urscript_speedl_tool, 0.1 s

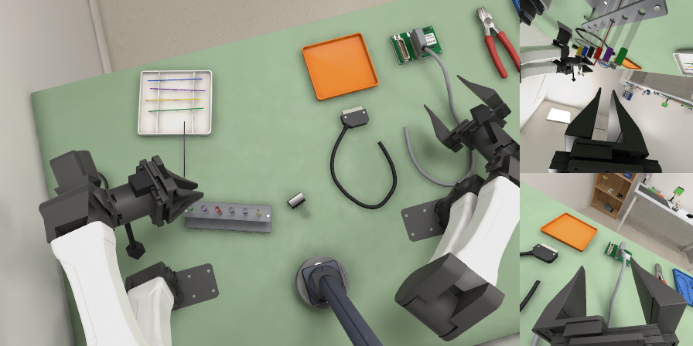R 350 815 330, -41 39 83, 66 -50 56, 75. L -115 768 133, 82 40 41, -53 25 81, 18. Camera 934, 0 98 21, 100 0 0

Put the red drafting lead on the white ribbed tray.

speedl(in_tool([0.000, 0.000, 0.000, 0.00, 0.00, 0.00]), a=5) # right
rq_move(0) # right
speedl(in_tool([0.027, -0.069, 0.013, 0.24, 0.12, 0.68]), a=5) # left
rq_move(194) # left
